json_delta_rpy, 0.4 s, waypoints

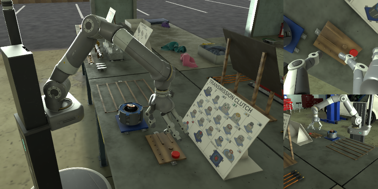R 359 -485 952, 0 2 -100, 23 -97 -2, 50, tips 0 -38 176, 30 124 157, 0 36 178, -30 125 157. Base. Camera -273 -1195 1601, 53 72 -45, 80 -60 0

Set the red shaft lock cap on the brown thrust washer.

{"arm": {"position": {"x": -0.9, "y": -113.1, "z": -45.6}, "rotation": {"roll": -1.3, "pitch": -0.3, "yaw": -3.6}, "thumb": {"thumb_x": 0.0, "thumb_y": -0.8, "thumb_z": 0.1}, "index": {"index_x": 0.0, "index_y": 0.1, "index_z": -0.1}, "middle": {"middle_x": 0.0, "middle_y": -0.2, "middle_z": 0.1}, "ring": {"ring_x": 0.0, "ring_y": -0.1, "ring_z": 0.1}}}
